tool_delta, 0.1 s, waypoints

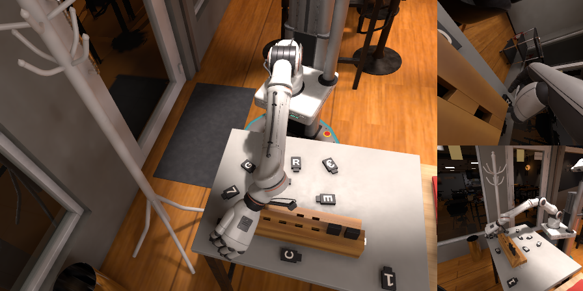R -107 1019 379, -47 86 17, -35 -1 -94, 29, tips 21 31 177, 22 101 178, 8 62 106, -15 57 94, -30 55 85. Base. Camera 1900, -11 79 60, 99 13 0

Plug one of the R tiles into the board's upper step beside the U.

R506500510501500501492t500506500i500495500m500500499r501500500l500500499 B500500500
